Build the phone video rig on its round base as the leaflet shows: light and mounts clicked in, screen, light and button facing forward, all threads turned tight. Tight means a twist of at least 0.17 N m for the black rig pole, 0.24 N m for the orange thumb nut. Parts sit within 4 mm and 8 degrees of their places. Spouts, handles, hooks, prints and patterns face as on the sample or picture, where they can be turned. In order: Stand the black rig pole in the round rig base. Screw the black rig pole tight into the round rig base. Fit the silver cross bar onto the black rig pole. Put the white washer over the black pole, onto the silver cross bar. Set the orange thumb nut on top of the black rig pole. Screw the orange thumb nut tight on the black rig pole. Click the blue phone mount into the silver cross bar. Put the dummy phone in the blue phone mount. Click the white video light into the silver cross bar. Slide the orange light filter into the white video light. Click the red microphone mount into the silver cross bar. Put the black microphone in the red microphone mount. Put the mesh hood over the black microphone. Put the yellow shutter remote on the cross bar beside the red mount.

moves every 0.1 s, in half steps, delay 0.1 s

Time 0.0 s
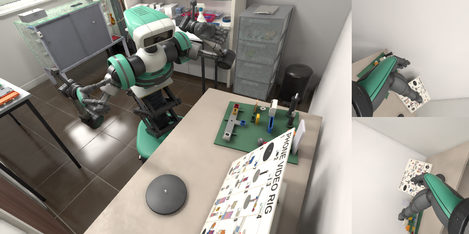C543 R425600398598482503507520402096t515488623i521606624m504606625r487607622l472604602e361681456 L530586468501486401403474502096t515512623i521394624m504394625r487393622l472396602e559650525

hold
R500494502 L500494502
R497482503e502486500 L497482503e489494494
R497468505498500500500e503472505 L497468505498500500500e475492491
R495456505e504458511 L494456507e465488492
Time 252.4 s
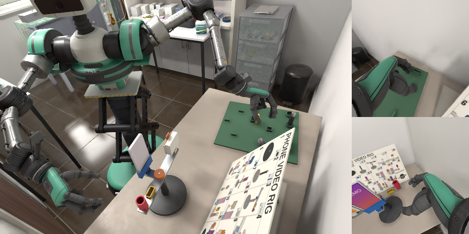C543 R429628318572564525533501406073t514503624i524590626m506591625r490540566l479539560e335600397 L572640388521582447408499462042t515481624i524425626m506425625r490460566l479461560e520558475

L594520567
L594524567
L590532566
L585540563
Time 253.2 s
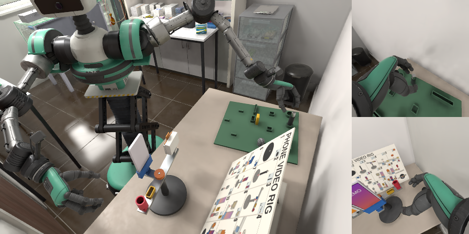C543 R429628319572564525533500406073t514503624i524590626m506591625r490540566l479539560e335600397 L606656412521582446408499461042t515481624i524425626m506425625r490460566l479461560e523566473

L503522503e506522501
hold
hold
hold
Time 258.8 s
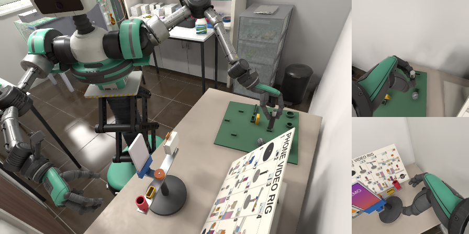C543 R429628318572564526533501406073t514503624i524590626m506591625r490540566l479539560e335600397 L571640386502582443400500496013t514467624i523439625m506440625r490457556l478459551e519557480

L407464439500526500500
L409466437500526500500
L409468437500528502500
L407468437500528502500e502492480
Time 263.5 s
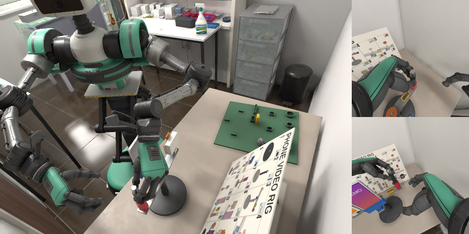C543 R429628319572564525533500406073t514503624i524590626m506591625r490540566l479539560e335600397 L459626313452583470447500585011t515465624i525439626m506439625r490457556l478459551e510610420

Lt503475490i496517494m499514493
hold
hold
L500518500t503473489i496518493m500515493
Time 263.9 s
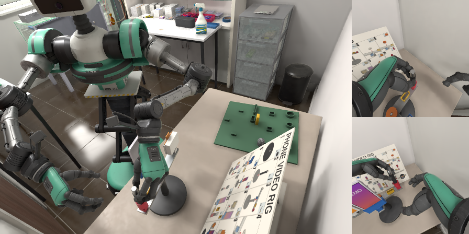C543 R429628319572564525533500406073t514503624i524590626m506591625r490540566l479539560e335600397 L459626313452583471447500585011t515465624i524439626m505440625r490457556l478459551e510611420

L500524500t503473488
L500530500t503472488
L498530500
L498532500
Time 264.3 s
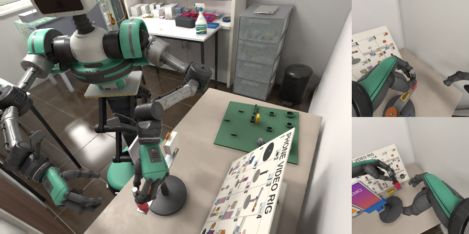C543 R429628319572564525533500406073t514503624i524590626m506591625r490540566l479539560e335600397 L459628313452583470447500585011t515465624i524439626m506440625r490457556l478459551e510611421

L498530500
L500520500
L498514500
L498506500
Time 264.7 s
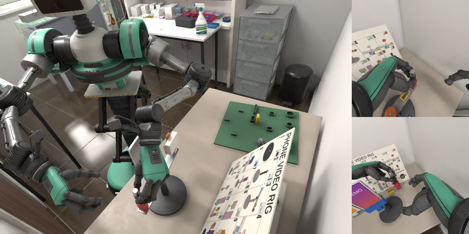C543 R429628319572564525533500406073t514503624i524590626m506591625r490540566l479539560e335600397 L459629313452583470447500585011t515465624i524439626m506440625r490457556l478459551e510611421

L498500500
hold
hold
hold
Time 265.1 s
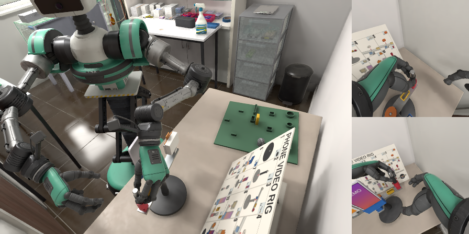C543 R429628319572564525533500406073t514503624i524590626m506591625r490540566l479539560e335600397 L459629313453583471447499585012t515465624i524439626m506440625r490457556l478459551e510611421

L500500500t501486495i499510497m500508496
Lt500501500i500501500m500501500
Li500499500m500499500
Lt500501500i499498500m500498500
Lt500501500i499498500m500497500
Lt500502500i499497500m500497500
Lt500509500i500492499m500492500r500501504l500500502
L502496500t501513500i500488499m500487500l500501503
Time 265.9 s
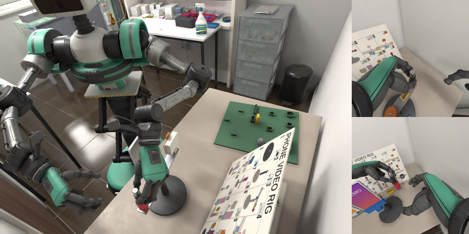C543 R429628318572564525533500406073t514503624i524590626m506591625r490540566l479539560e335600397 L459629313453583471447499585019t514469624i523435626m506436625r490457556l478459551e510611421

L509484506t501514500i500488499m500487500r500502507l501502506
L516470512i500493500l500501504
L521462515r500500503l500500503
L525462518r500500502l500500502
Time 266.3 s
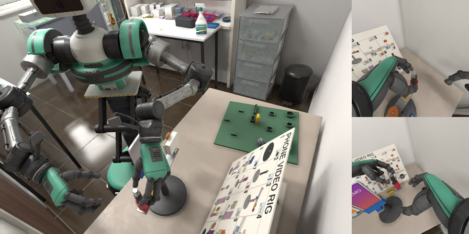C543 R429628318572564525533500406073t514503624i524590626m506591625r490540566l479539560e335600397 L461626315453583471447499585047t515484624i523422625m506422626r490459563l478460556e512609422

L530480521500494500500r500500502
L539502529500490500500l500500502
L555520540502482498500r500500502
L573528552502476498500
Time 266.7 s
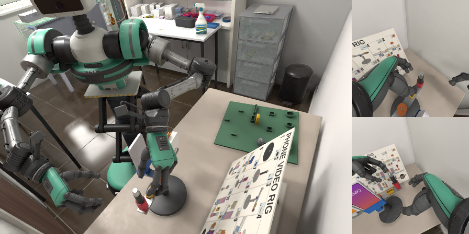C543 R429628318572564526533501406073t514503624i524590626m506591625r490540566l479539560e335600397 L468623319454583469443499582048t515485624i523422626m506422626r490459565l478460559e517605429

L583534563502474498500l501501501
L586536566500474498500
L588534566503472497500
L588534566503472497500
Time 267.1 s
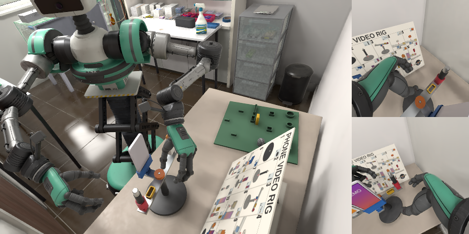C543 R429628319572564526533500406073t514503624i524590626m506591625r490540566l479539560e335600397 L485630331462584462429499570048t515485624i523422626m506422626r490459566l479461560e526589445

L588534566502472498500e502386556
L590534566502472498500
L590534566502470498500
L590534566504470499500
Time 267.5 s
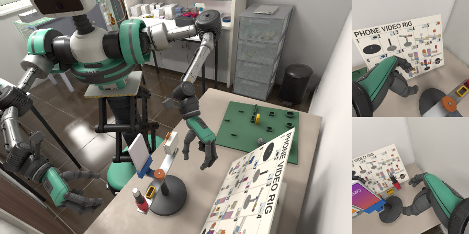C543 R429628318572564526533501406073t514503624i524590626m506591625r490540566l479539560e335600397 L504638344471585457416499555048t515485624i523422626m506422626r490459566l479461560e525568456

L590534566504470499500
L588534564504472499500
L586536566502472498500
L588536564503472497500
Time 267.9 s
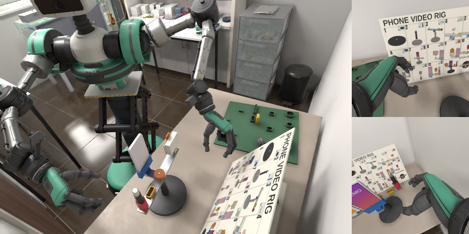C543 R429628319572564525533500406073t514503624i524590626m506591625r490540566l479539560e335600397 L522645357481586454407498536048t515485624i523422626m506422626r490459566l479461560e523561462

L588536564504470499500
L588536564504470499500
L588536564504472499500
L587536564502472498500
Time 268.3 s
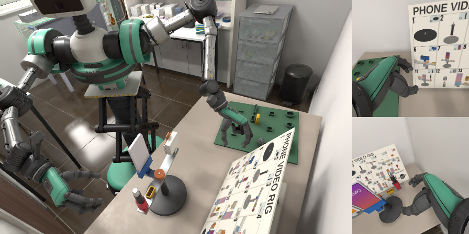C543 R429628318572564525533500406073t514503624i524590626m506591625r490540566l479539560e335600397 L541653370491588453401499516048t515485624i523422626m506422626r490459566l479461560e522559465

L587538564502470498500
L587540564504470499500
L581540558504472499500
L573540552504476501500
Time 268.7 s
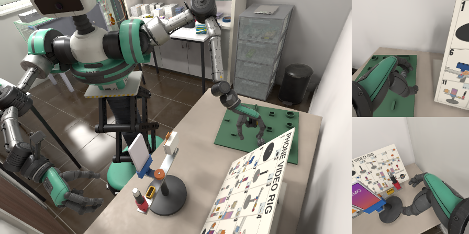C543 R429628319572564525533500406073t514503624i524590626m506591625r490540566l479539560e335600397 L559660383501589454400499496048t515485624i523422626m506422626r490459566l479461560e523561465

L551534538502482500500
L531526525502488498500
L514514511500494498500
hold
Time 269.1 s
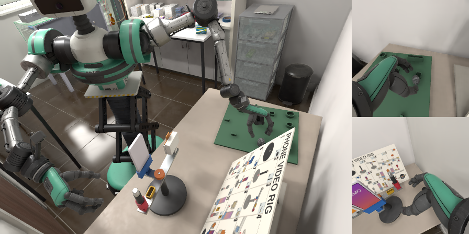C543 R429628319572564525533500406073t514503624i524590626m506591625r490540566l479539560e335600397 L569667390506589455401499485048t515485624i523422626m506422626r490459566l479461560e524564464

L500500500500498500500
hold
hold
hold
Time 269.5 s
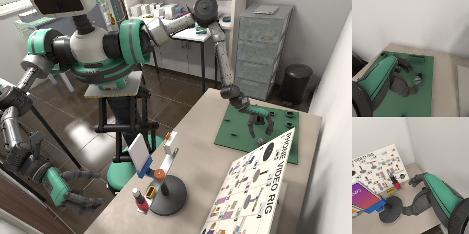C543 R429628318572564525533500406073t514503624i524590626m506591625r490540566l479539560e335600397 L569667390507589455401499484048t515485624i523422626m506422626r490459566l479461560e524564464

L499514494t500495500i500505500m501505500
L499526485
L500534482i500505500m500505500
L503530484t500496500i500503500m500504500
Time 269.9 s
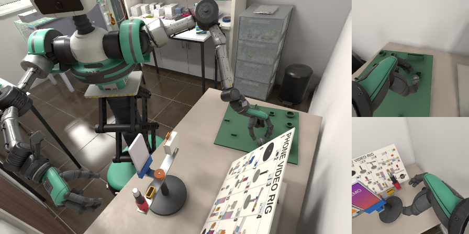C543 R429628319572564525533500406073t514503624i524590626m506591625r490540566l479539560e335600397 L569672388507589455401499484039t515481624i523427626m507426625r490459566l479461560e525568461

L502518490i500503499m500503499r500500499
Lt501483496i499509498m500509497r500500497l500499498
Lt500499500i500501500m500501500r500501500l500499500
Lt501489498i500505499m500505499r500500499l500500499
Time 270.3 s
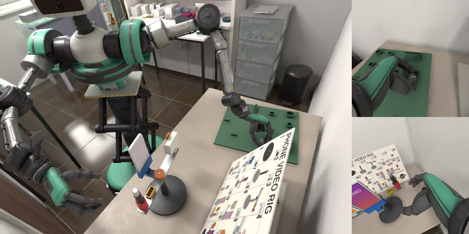C543 R429628319572564525533500406073t514503624i524590626m506591625r490540566l479539560e335600397 L570674387507589455401499484024t516471623i523433624m506433624r490460565l479461559e526570460

Lt499507502i501496501m500496502r500500501l500500501
L500500500m500497501
Lt499508501m500496501l500500501
Lt500503500
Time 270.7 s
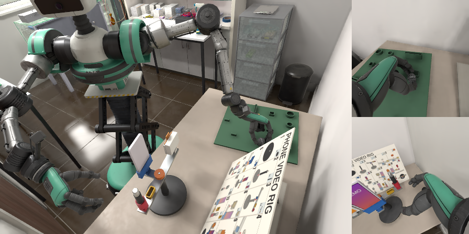C543 R429628318572564525533500406073t514503624i524590626m506591625r490540566l479539560e335600397 L570674387507589455401499484033t515477625i524429625m507429626r490460566l479461560e526570460

Lt500494500i500505500m500505500
Lt500494500
Lt500494500i500505500m500506500
Lt500495500i500505500m500506500
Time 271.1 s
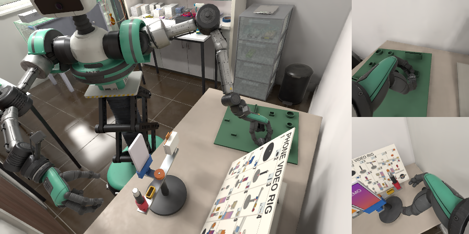C543 R429628318572564525533500406073t514503624i524590626m506591625r490540566l479539560e335600397 L570674387507589455401499484025t515473625i524434625m507434626r490460566l479461560e526570460

Lt500500499i500505500m500501500
Li500506500
Lt500495499i499501500m500504499
Lt501489498i499502499m500506498r500500498l500500498
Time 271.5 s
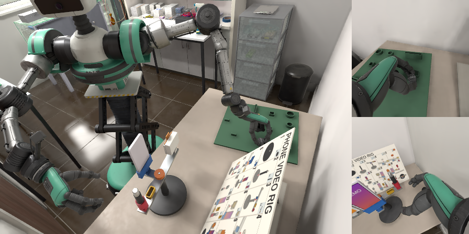C543 R429628319572564525533500406073t514503624i524590626m506591625r490540566l479539560e335600397 L570674387507589455401499484023t515474624i524438626m507435626r490460566l479461560e526570460

Lr500500497l501500497
Lt501489498i500503499
L500496500i499504499r500500497l501499497
L500486500m499506498r500500497
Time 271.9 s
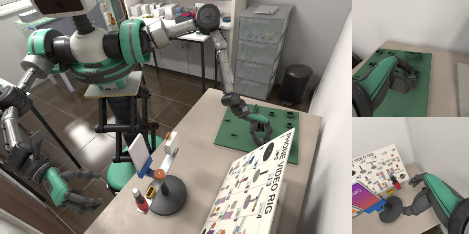C543 R429628318572564525533500406073t514503624i524590626m506591625r490540566l479539560e335600397 L570674387507589455401499484021t515472624i524437626m507435626r491460562l479460557e526570460

L500478500l500500498
L500472500r499500497l500500498
L495470497500504500500
L484468488500510500500r500499497l500499498
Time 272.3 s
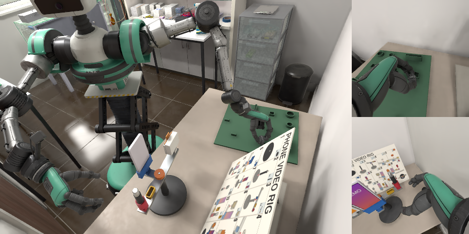C543 R429628319572564525533500406073t514503624i524590626m506591625r490540566l479539560e335600397 L569669386506589455401499484021t515472624i523437626m506435626r490460559l479460554e525567462

L464462476500516500500
L444454463500524500500
L430446452500530500500t500491498r499499499l500499498e489466506
L422444446500532500500
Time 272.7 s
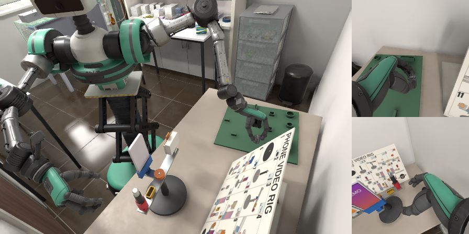C543 R429628319572564525533500406073t514503624i524590626m506591625r490540566l479539560e335600397 L559660380500589455400499500021t515472625i523437626m506435626r490459557l479459552e523561464

L418444443500534500500t500490497i500505498r500499499
L417446441500534502500
L417446441500534502500t500488497m500507497r500499499
L417448441500534500500t500487497i499505499
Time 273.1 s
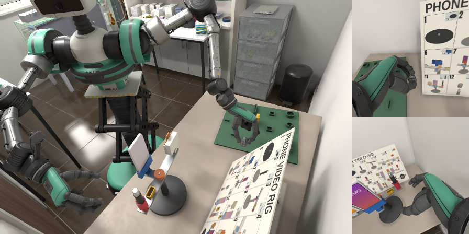C543 R429628319572564525533500406073t514503624i524590626m506591625r490540566l479539560e335600397 L542649368489589456403499523021t515472624i524437625m506436626r490458556l478458551e521557464

L417448441498534500500m500508497
L415450441498534502500
L415450441500534502500i499506498
L415450441500534500500
